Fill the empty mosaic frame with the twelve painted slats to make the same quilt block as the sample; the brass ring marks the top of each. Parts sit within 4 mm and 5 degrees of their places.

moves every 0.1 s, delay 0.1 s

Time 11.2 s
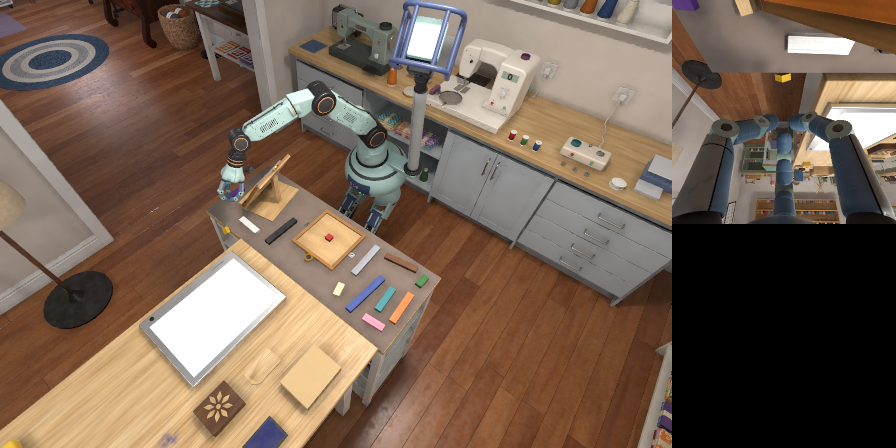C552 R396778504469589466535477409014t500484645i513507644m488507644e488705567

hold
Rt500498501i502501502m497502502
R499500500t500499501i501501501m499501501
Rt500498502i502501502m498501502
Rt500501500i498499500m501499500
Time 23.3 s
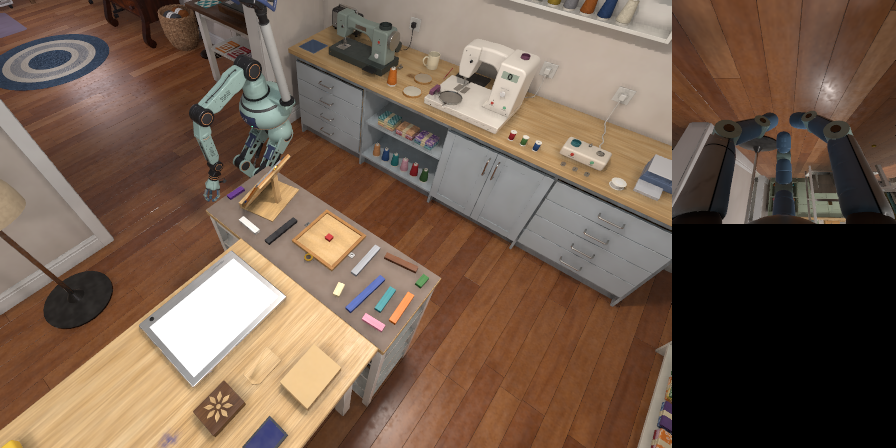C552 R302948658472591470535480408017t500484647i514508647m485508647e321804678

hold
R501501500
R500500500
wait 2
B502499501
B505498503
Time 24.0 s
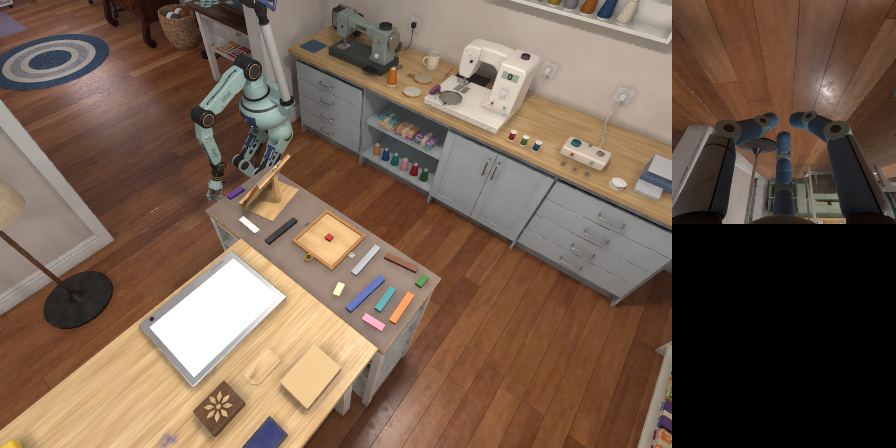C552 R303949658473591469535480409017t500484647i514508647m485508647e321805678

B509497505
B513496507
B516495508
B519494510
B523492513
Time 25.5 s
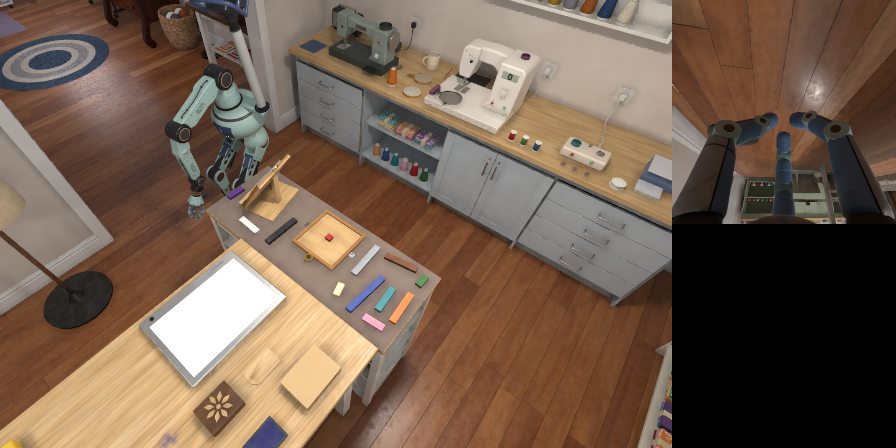C552 R279949619479591465551480416017t500484647i514508647m485508647e291805639

B556482530
B557482531
B561482533
B562481534
B565480536
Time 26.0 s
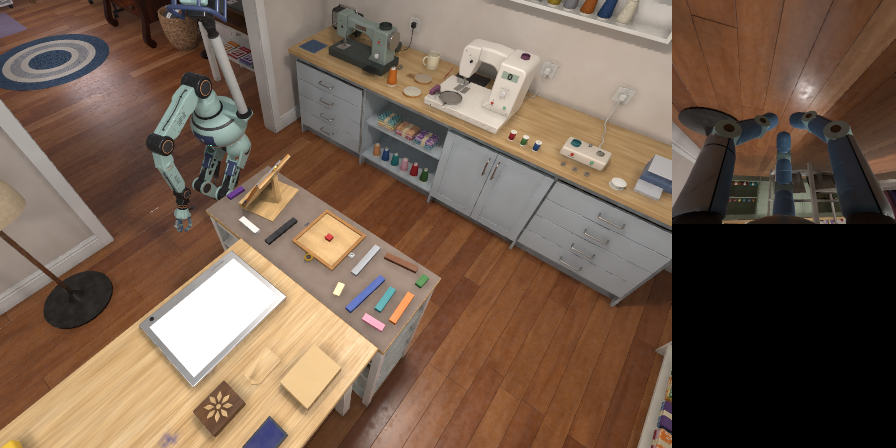C552 R267949593482591463559480422017t500484647i514508647m485508647e279805618

B566480536
B568480537
B568480537
B570479538
B571478539
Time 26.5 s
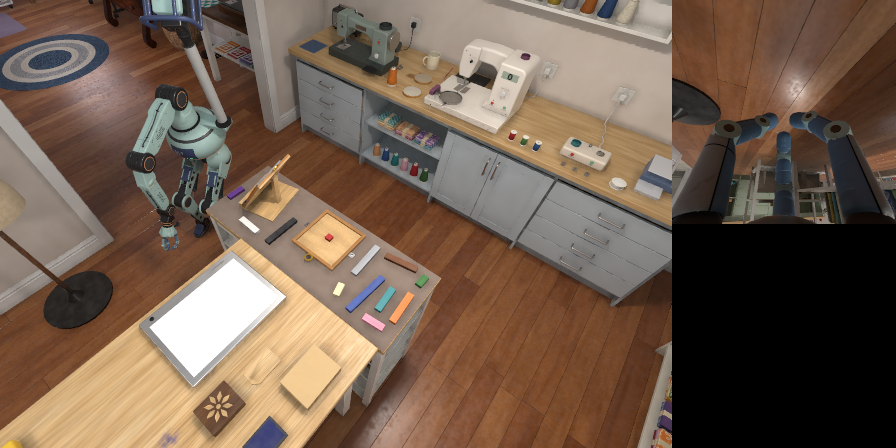C552 R256949555488591461571480432017t500484647i514508647m485508647e262805577

B571478539
B572478539
B572478539
B573478540
B574478540
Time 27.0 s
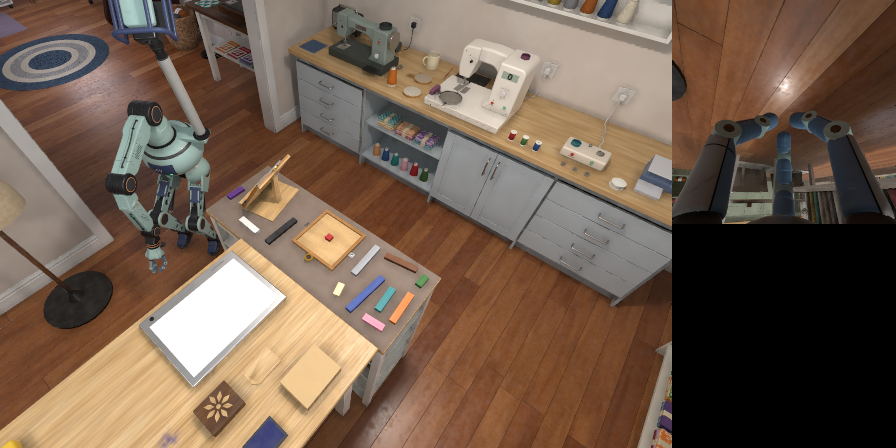C552 R251949517494591459580480443017t500484647i514508647m485508647e254805539

B572479539
B572479539
B572478539
B572478539
B571479539
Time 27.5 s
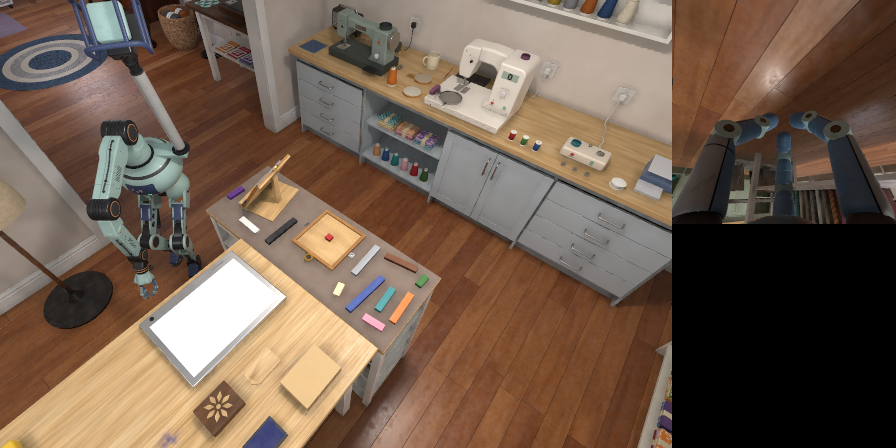C552 R251949477500591459587480456017t500484647i514508647m485508647e251805500

B569480538
B568479538
B565480535
B565480535
B562481534
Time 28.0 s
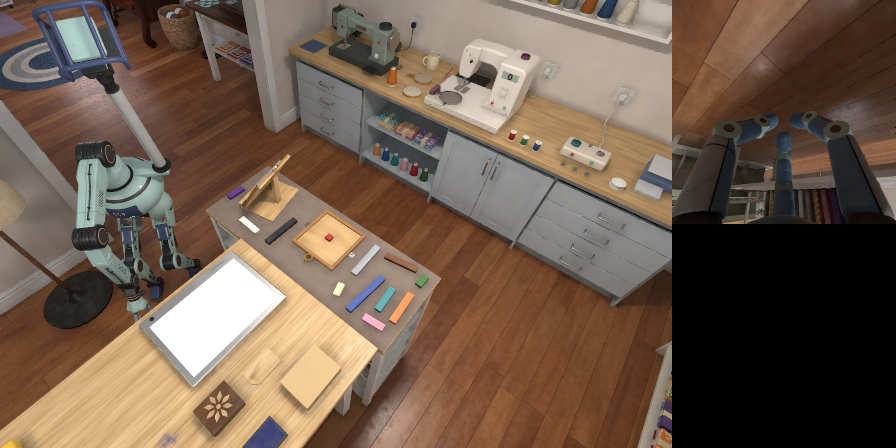C552 R257949441506591460593480469017t500484647i514508647m485508647e253805464

B561481534
B559482532
B557482531
B554483529
B551484528
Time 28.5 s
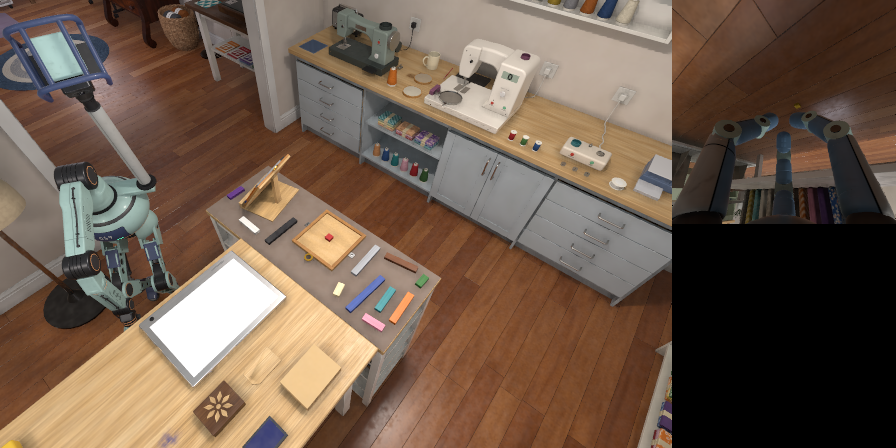C552 R267949410511591461596480480017t500484647i514508647m485508647e260805433

B549485527
B547486526
B543486524
B541487522
B537488520
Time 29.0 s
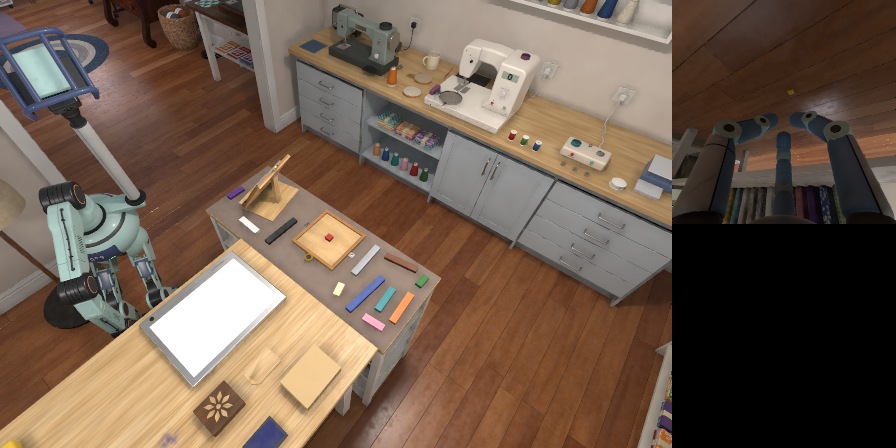C552 R277949386515591462597480490017t500484647i514508647m485508647e268805409

B534489519
B531490517
B527491515
B524492513
B521493512
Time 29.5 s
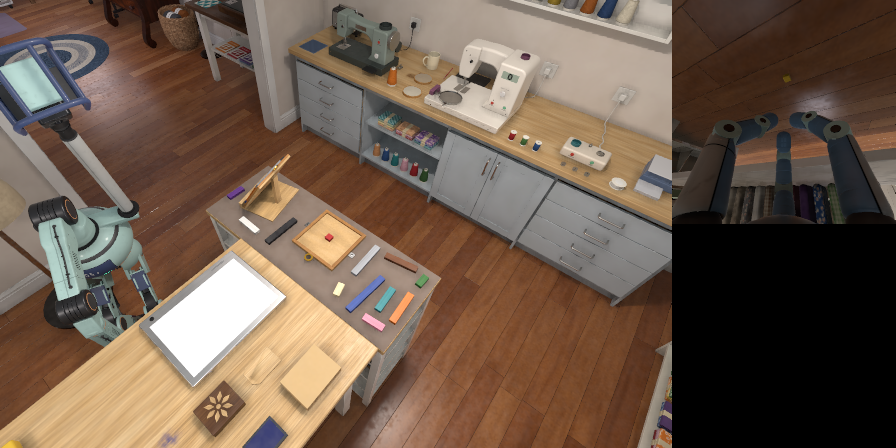C552 R284950372517591463598480496017t500484647i514508647m485508647e273805397

B517494509
B514495507
B510497505
B507498504
hold
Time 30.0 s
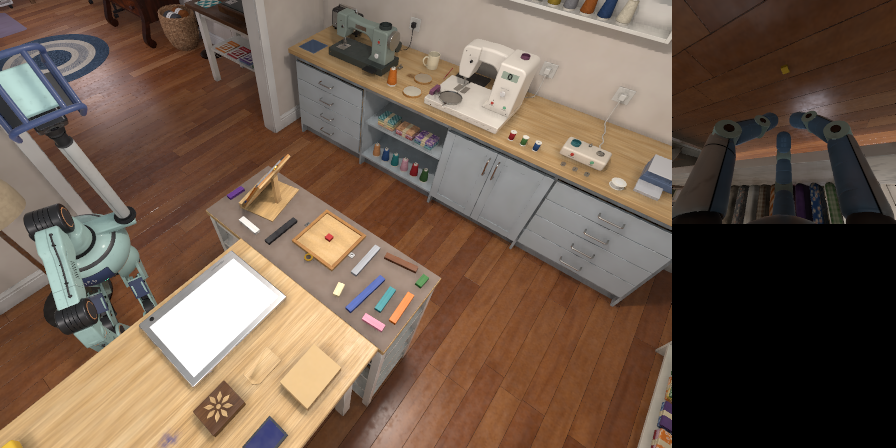C552 R289949364519591463598480499017t500484647i514508647m485508647e277805388

hold
hold
R500501500
R500505500e500504500
R499510501e500510501
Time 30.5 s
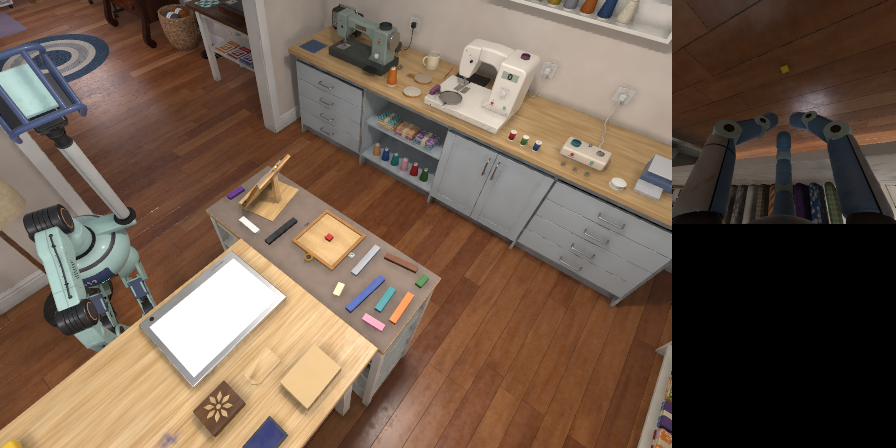C552 R289950364519591463598480500017t500484647i514508647m485508647e277806388

R499515501e500515501
R500520500e499520501
R500525501e499525502
R500525500e499525502
R500522499e500522501
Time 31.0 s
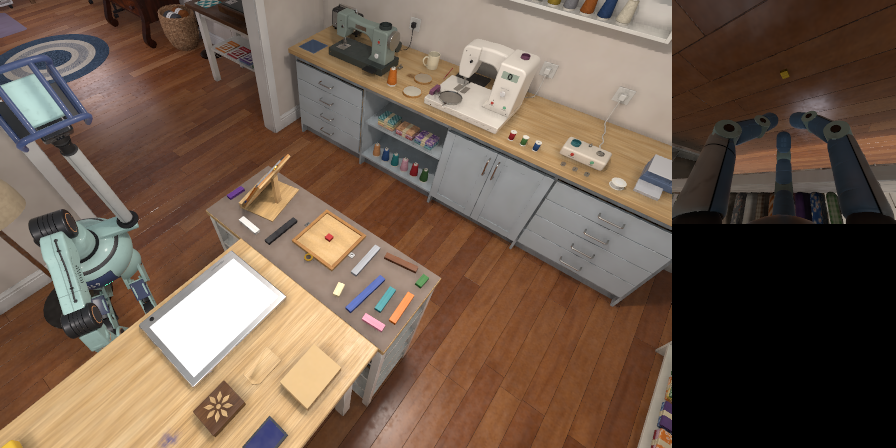C552 R289961365519591464598480500017t500484647i514508647m485508647e276818389

R500521500e500521500
R501521500e501520499
R500522500e501521498
R500522500e501521497
R500521499e502521497
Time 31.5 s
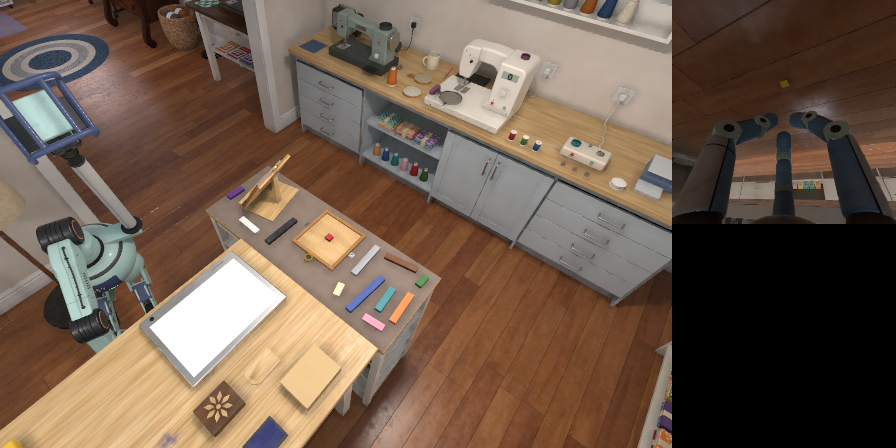C552 R289972365519591464598480500017t500484647i514508647m485508647e276827389

R500521499e502520497
R500521500e502520496
R500520500e503520495
R501520500e503520495
R501520499e503520495
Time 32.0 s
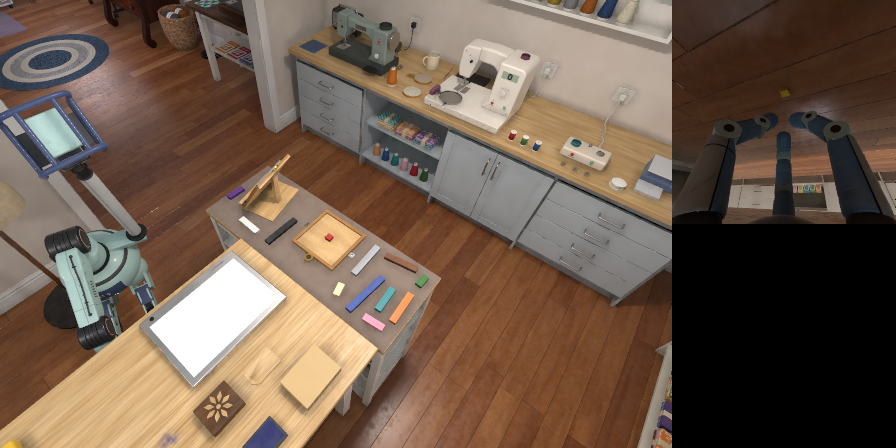C552 R289984364519591463598480500017t500484647i514508647m485508647e278841386

R500520499e503520495
R500519500e503519494
R500517500e503517494
R500514500e503514494
R500509500e502509496
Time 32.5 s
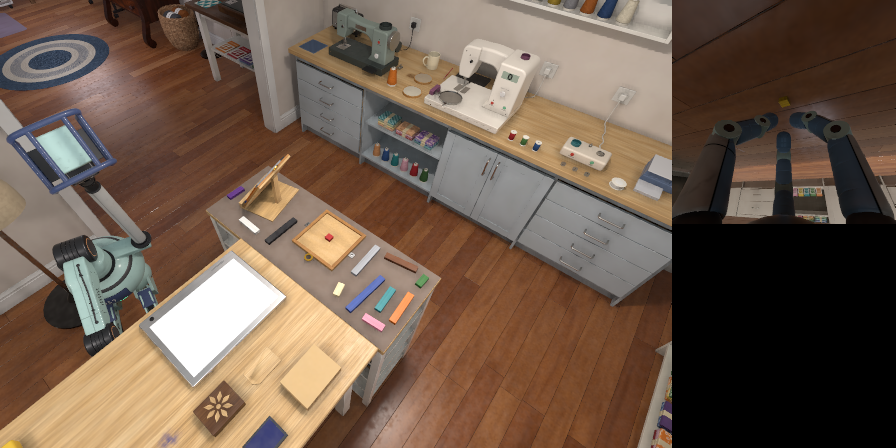C552 R289994364519591463598480500017t500484647i514508647m485508647e279851383

hold
hold
R500502500t500499500i501501500m500501500
R502507502500497500500t500487500i511507500m489507500
R503511504500494500500t500483500i515509500m485509500
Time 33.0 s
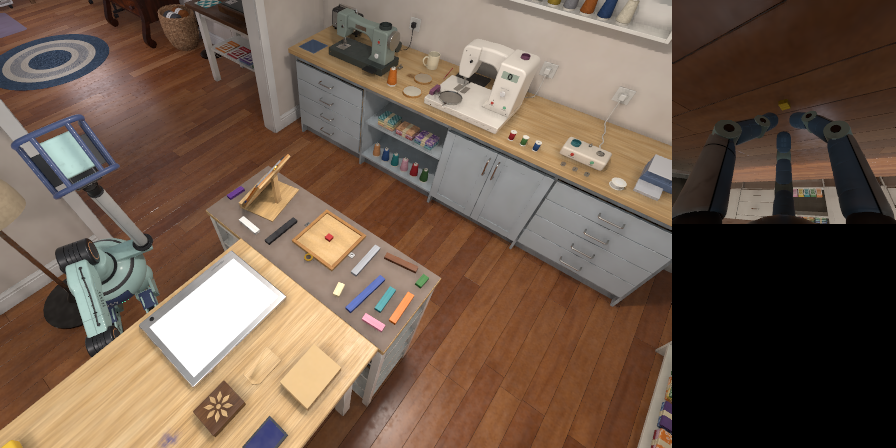C552 R289996364519591463598480500017t500483647i514508647m485508647e279852383

R504516506500492500500
R505520508500491500500
R506522510500490500500
R506523509500489500500
R506522508500489499500
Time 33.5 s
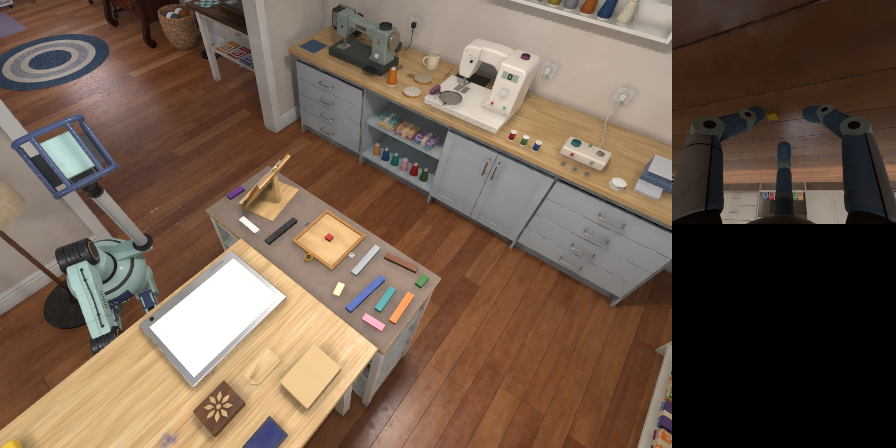C552 R292999368524591467597480516051t500466647i529517647m471517647e277863387

R505521508500489499500
R505517507500491500500
R504514506500494500500
R502507503500497500500
hold
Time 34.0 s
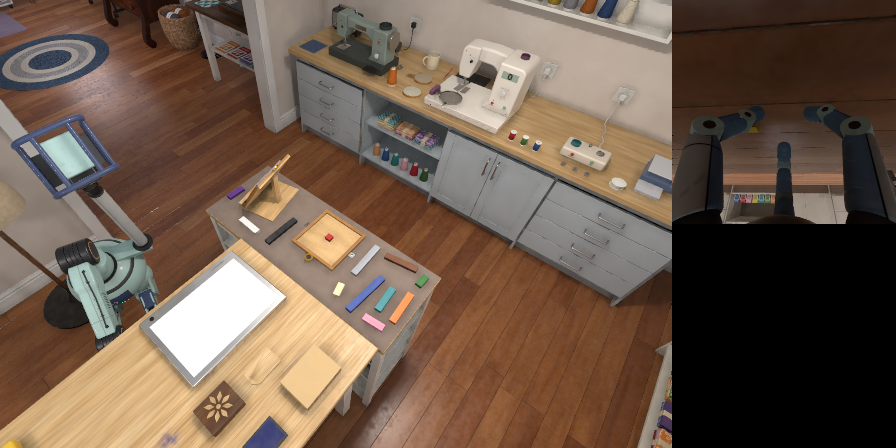C552 R295999372530591472593479532051t500466647i529517647m471517647e275872392

hold
R500500500
B501500500
B509498500
B523494500
B537490501
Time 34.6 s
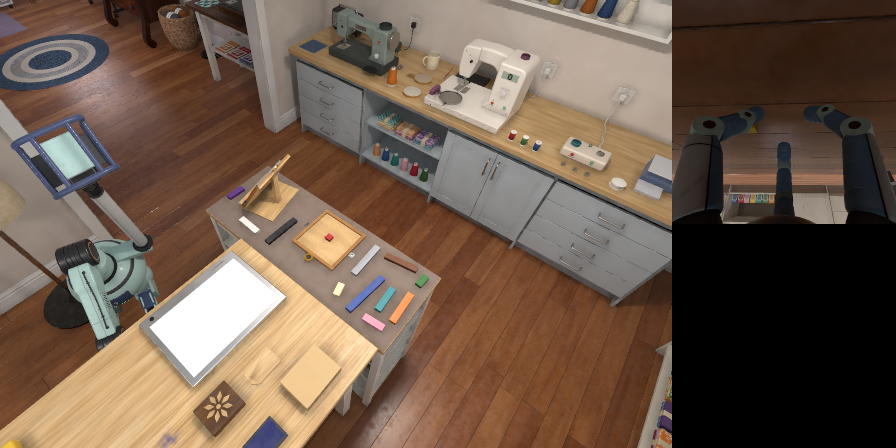C552 R296999368530591472592479532051t500466647i529517647m471517647e276871388

B548487501
B553485501
B552485501
B544488501
B532492500
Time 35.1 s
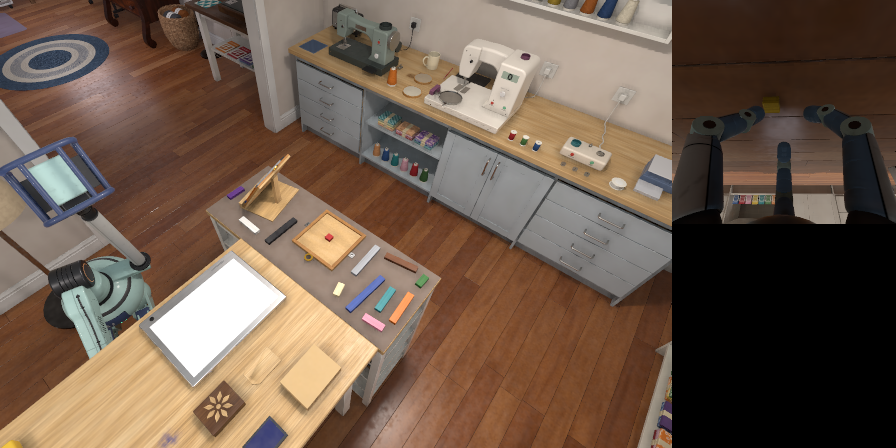C552 R302999341530591472592479532051t500466647i529517647m471517647e282871361

B516496500
hold
hold
hold
hold
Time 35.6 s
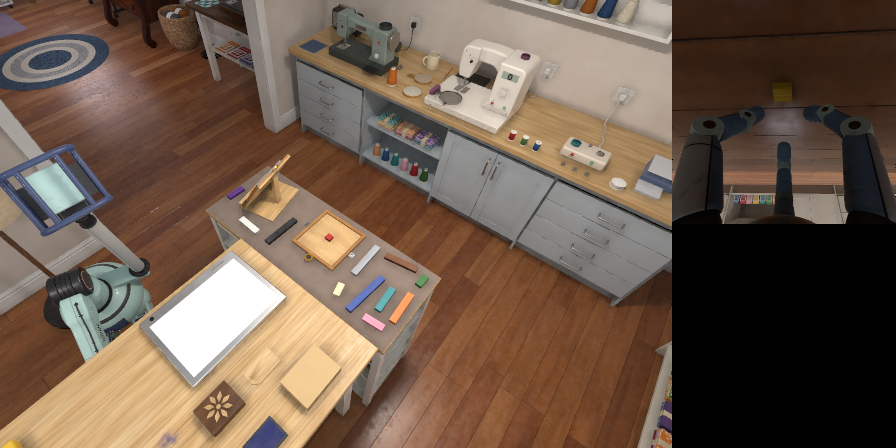C552 R303999338530591472592479532051t500466647i529517647m471517647e283871357

hold
R501504499500499500500
R502509497500498500500
R504514495500498500500
R504518495500498500500
R503519496500498500500
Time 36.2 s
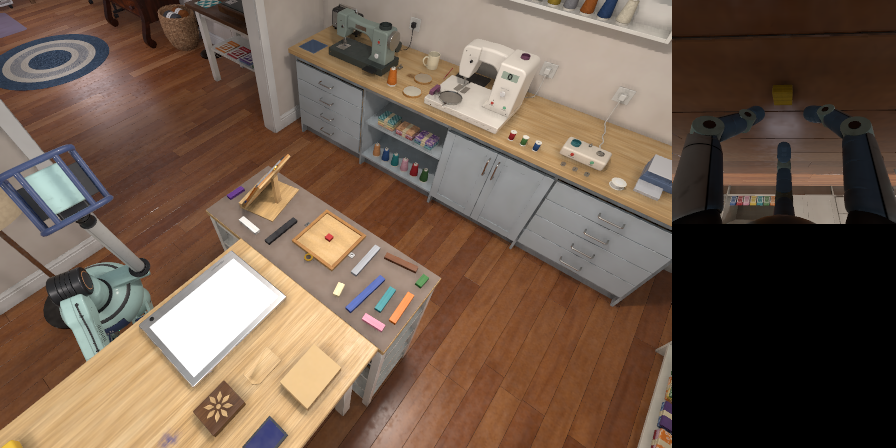C552 R305999336531591473592479535051t500466647i529517647m471517647e281878361

R502518497499498500500
R502514499
R501510500
R500506500
hold
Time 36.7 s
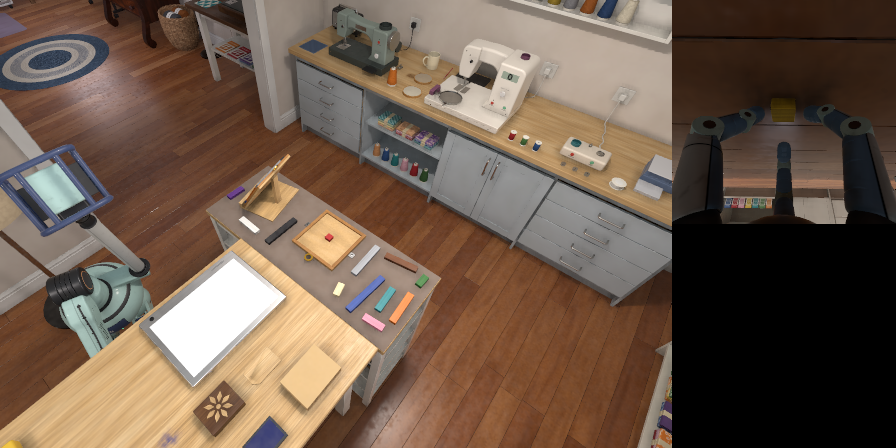C552 R306999335531591473591480537051t500466647i529517647m471517647e277886368

hold
hold
R501502499501500500500t500512500i489493500m511494500
R502503498502500501500
Rt500513500i488493500m511493500
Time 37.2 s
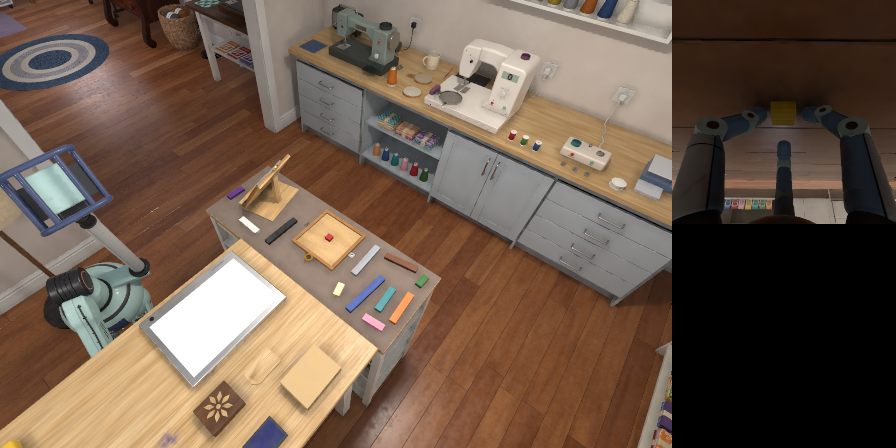C552 R306999335531592474591480537034t500475647i522512647m478513647e276887369

Rt500503499i496498498m504498498
Rt500504498i494496496m504497497
Ri495495496
Rt500506498i494494498m504498499
Ri495493498
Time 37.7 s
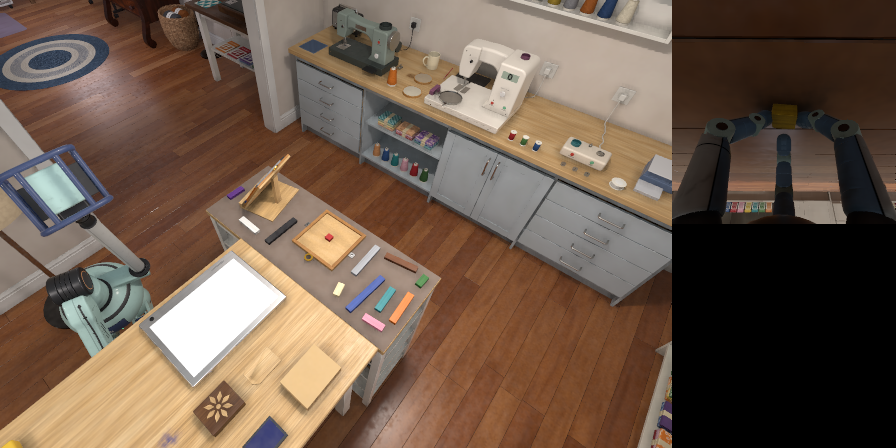C552 R306999335531592474591480536025t500478647i518513646m485509644e277887369

R500499500
R500497500
R499494501
R498491501
R498487502
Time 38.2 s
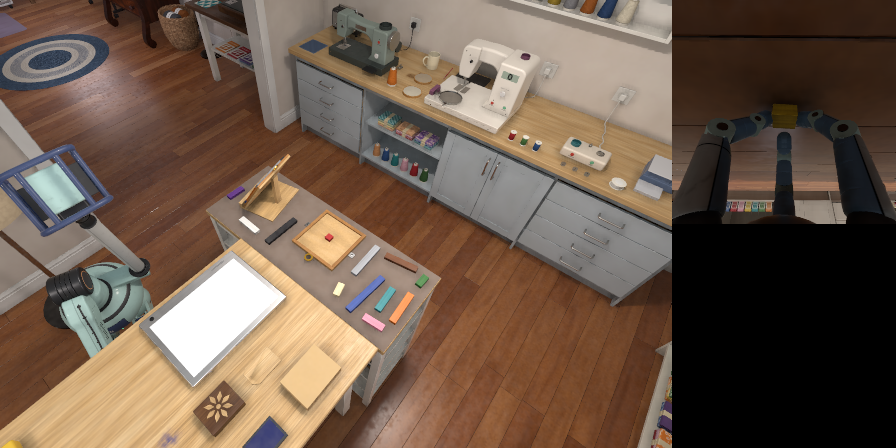C552 R306999335531592474591480536024t500478647i518513647m487508644e278884366

R498483502
R497481502i496492498
R497481502
R498484502
R499489502
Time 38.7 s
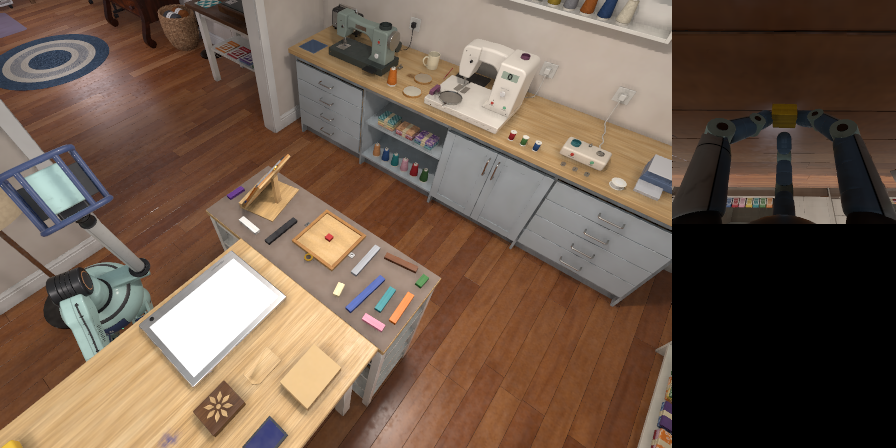C552 R304999336531592474591480536024t500478647i519512647m487508644e282873357

R499494501
hold
hold
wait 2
B498501499
B495501498
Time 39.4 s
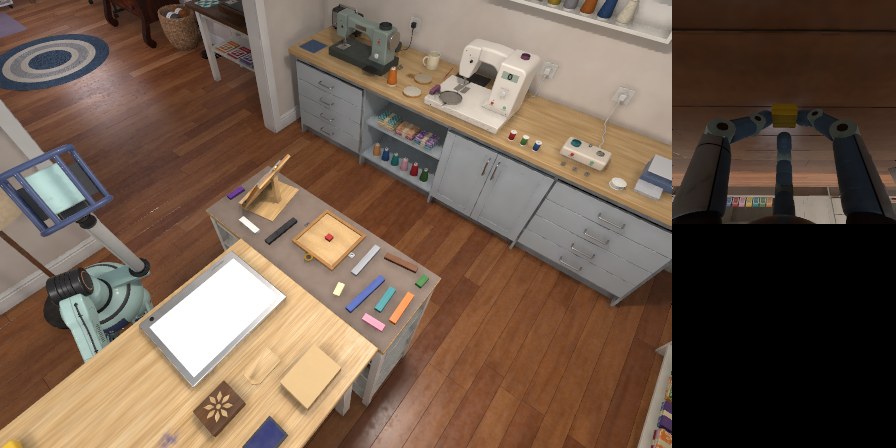C552 R304999336531592474591480536024t500478647i519512647m487508644e282871357

B491502496
B488503494
B485505492
B481506490
B478506488
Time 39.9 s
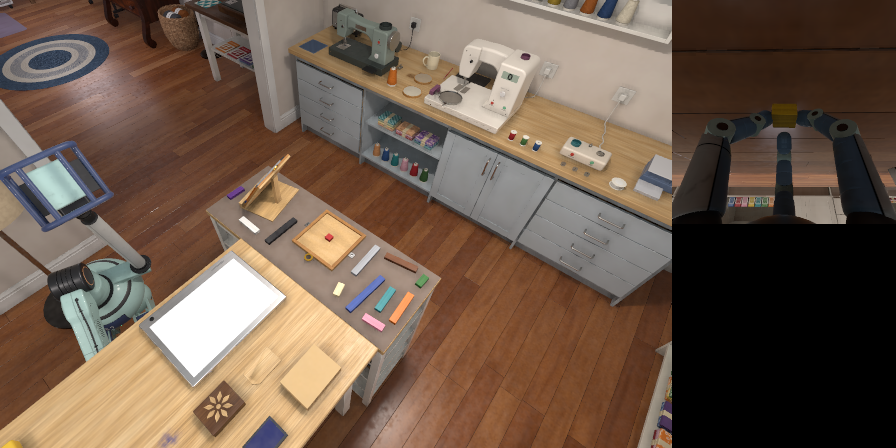C552 R301999341530592474592480534024t500478647i519512647m487508644e280871361

B475507487
B472508486
B469509484
B466510482
B463511480
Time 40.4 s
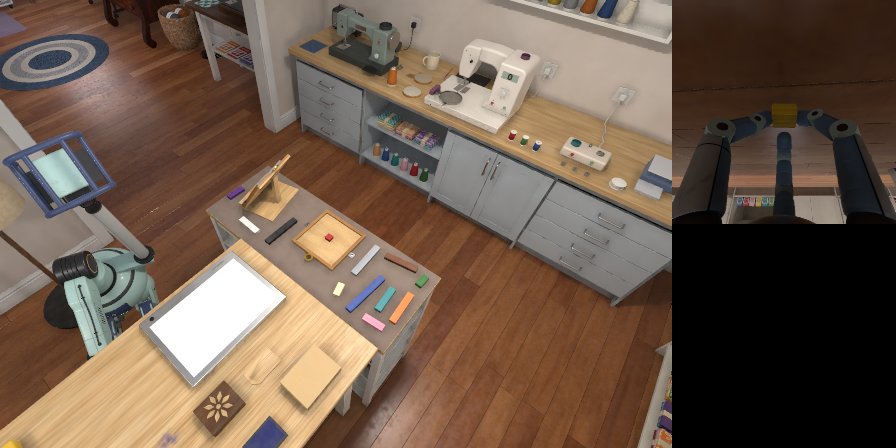C552 R292999356528592472594480529024t500478647i519512647m487508644e272871378

B460512479
B457512478
B454513476
B452514475
B450515474
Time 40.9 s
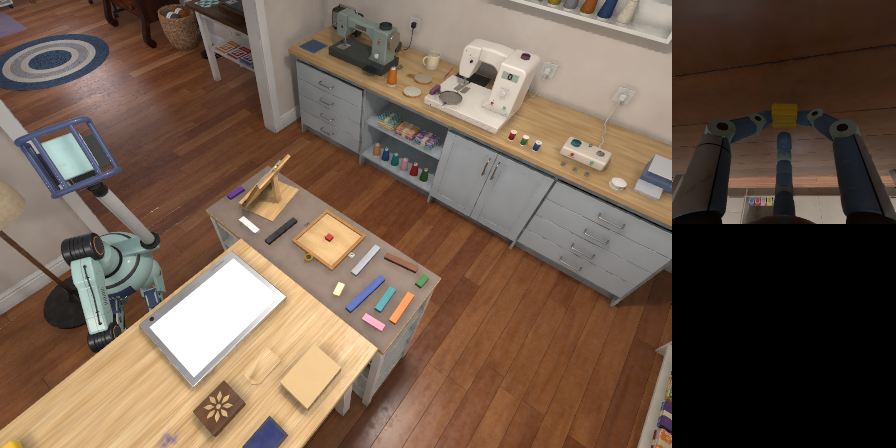C552 R282999374526592470596480521024t500478647i519512647m487508644e265871395

B447516472
B444517470
B443518470
R500500500 B440519469
B438519468
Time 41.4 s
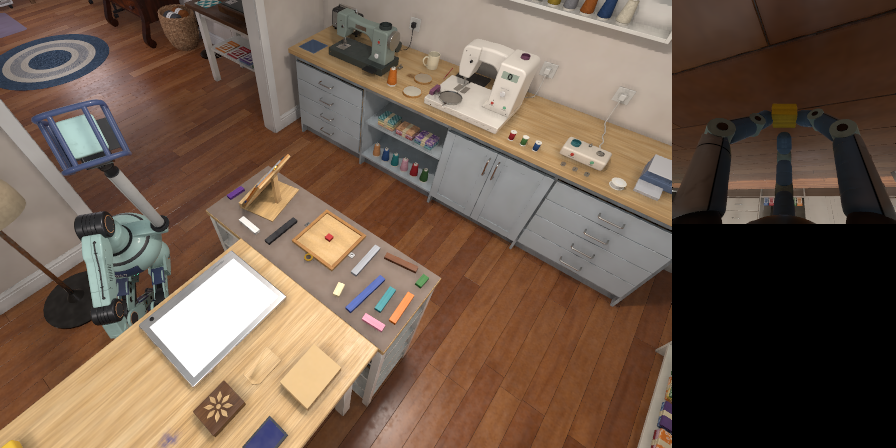C552 R271999405522592467597480509024t500478647i519512647m487508644e256871430

B437519467
B436519466
B433520465
B433521465
B432521464
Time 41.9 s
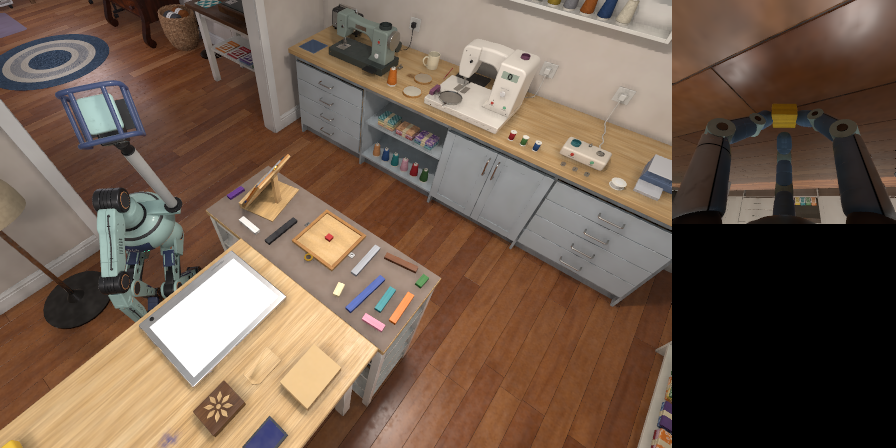C552 R262999439518592464598480497024t500478647i519512647m487508644e251871466

B431521464
B430522463
B429522463
B428523462
B428523462
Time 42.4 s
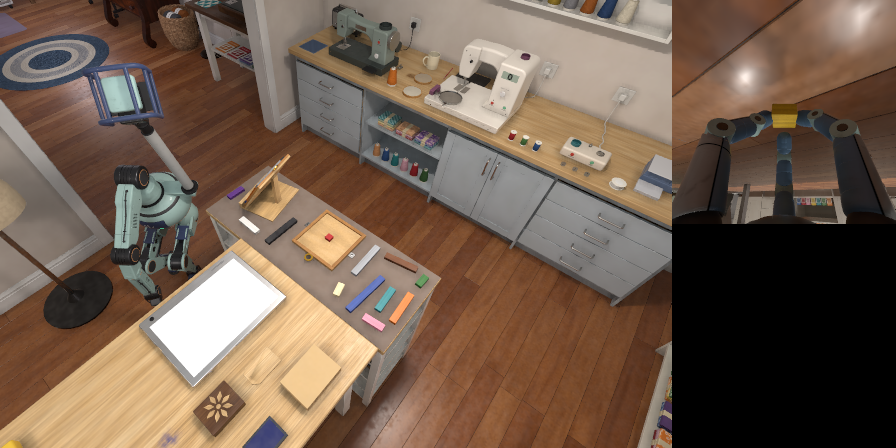C552 R259999473513592462597480484024t500478647i519512647m487508644e250871497

B428523462
B427522462
B427522462
B428522462
B427523462
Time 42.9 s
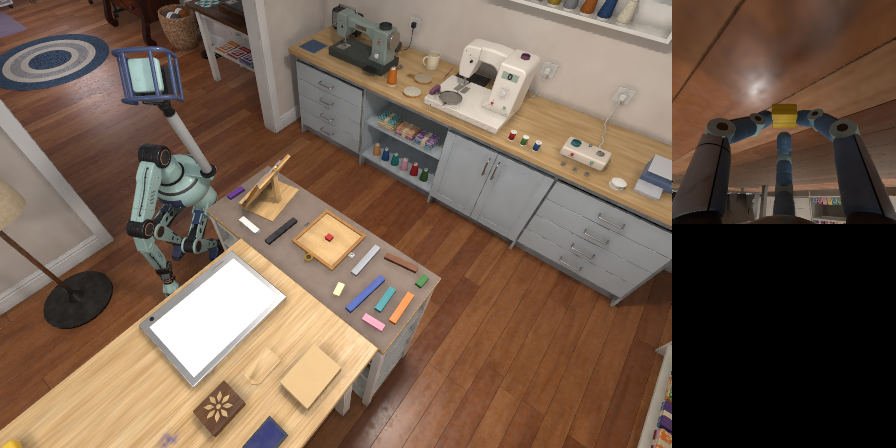C552 R260999512508592461593480471024t500478647i519512647m487508644e255871537

B428523462
B430522463
B429522462
B431521464
B431521464
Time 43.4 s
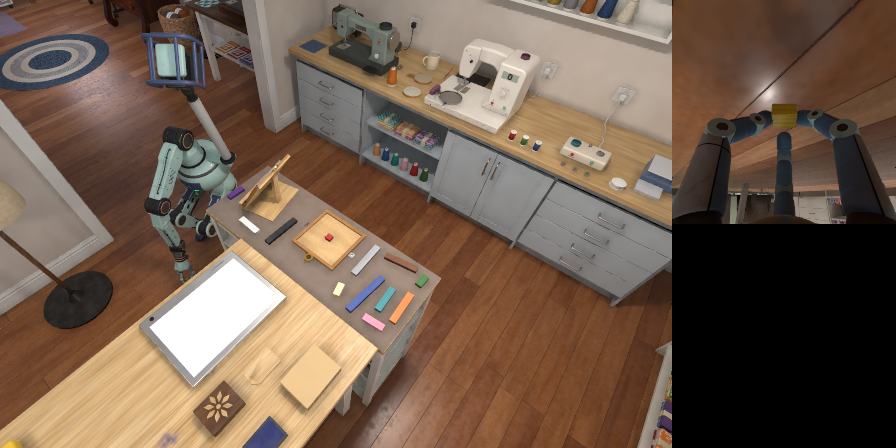C552 R266999549502592460588480457024t500478647i519512647m487508644e265871575

B433521465
B435520466
B436519466
B437519467
B439519468
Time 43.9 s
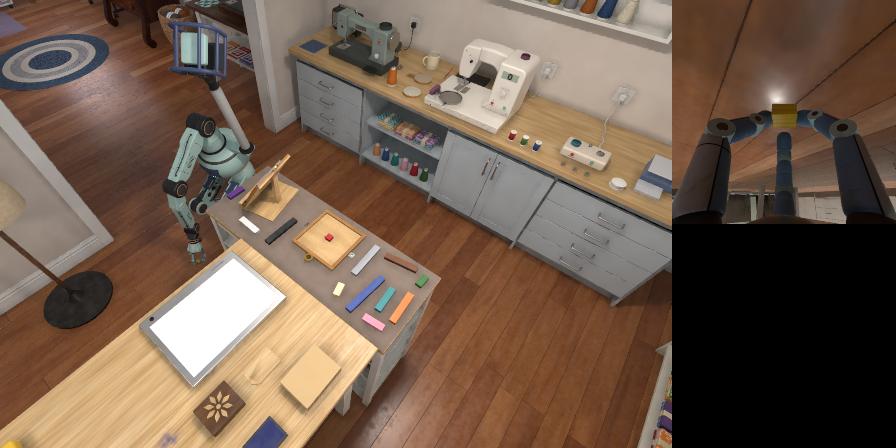C552 R276999583497592460582480446024t500478647i519512647m487508644e279871609

B443518470
B445517471
B446516472
B449515474
B451514474
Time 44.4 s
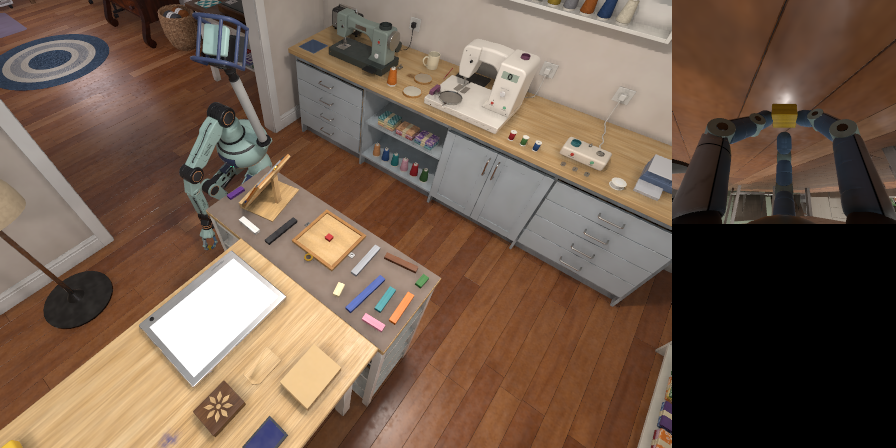C552 R290999613492592461575480437024t500478647i519512647m487508644e298871641

B453514475
B457513477
B458512478
B461511480
B464510482
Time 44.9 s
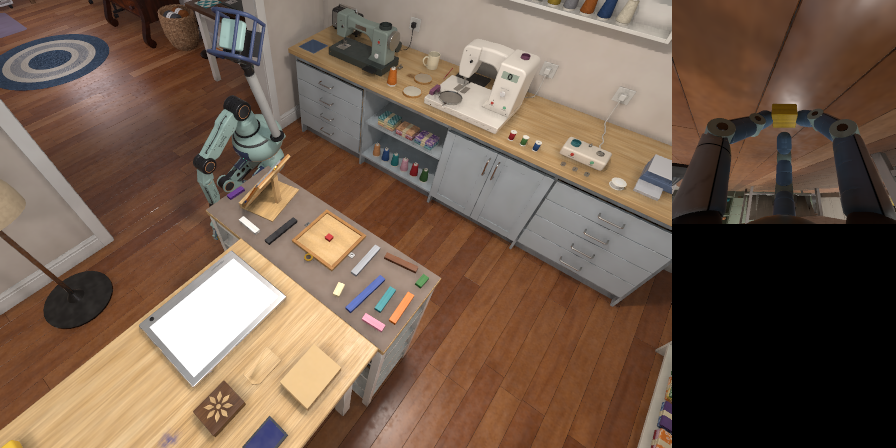C552 R301999631489592462569480431024t500478647i519512647m487508644e310871657

B468510483
B471509485
B475507487
B478506488
B481505490
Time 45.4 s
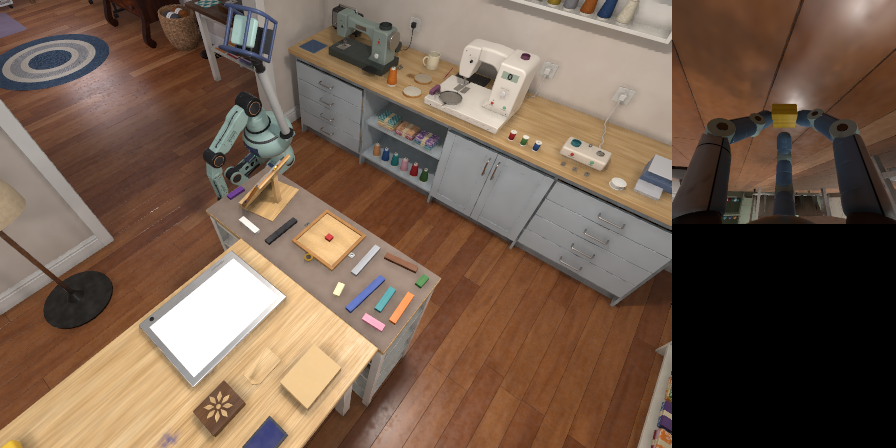C552 R310999644486592462565480427024t500478647i519512647m487508644e321871670

B483505491
B487504493
B491503495
B495501498
hold
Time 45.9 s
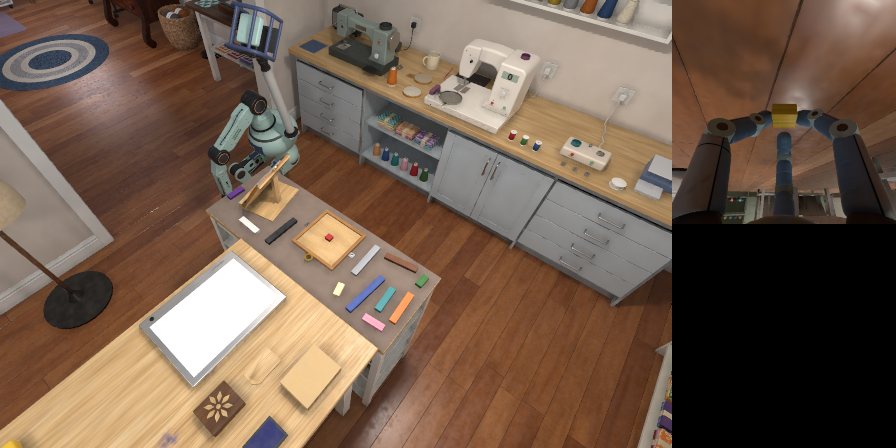C552 R314999650485592463563480425024t500478647i519512647m487508644e327871677

hold
hold
R500499500
R500495500e500495500
R500490500e501490501
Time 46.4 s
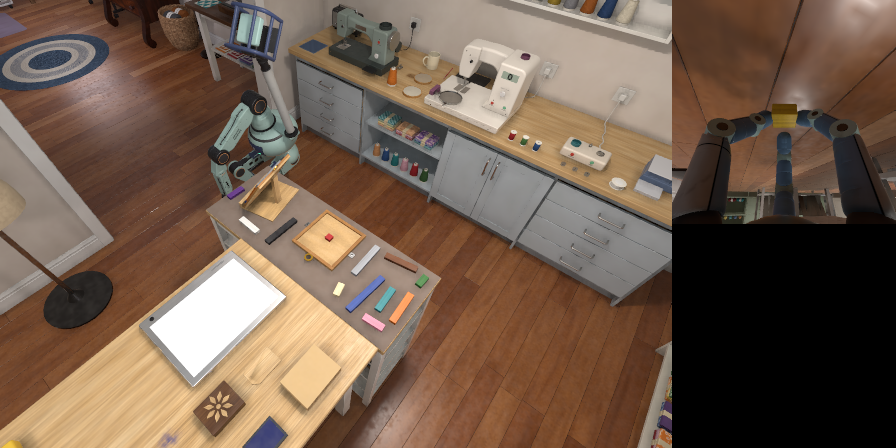C552 R314999650485592463563480425024t500478647i519512647m487508644e327871676

R500484500e502484503
R500478500e502479503
R500473500e502473502
R500473500e502473502
R500477500e503478504
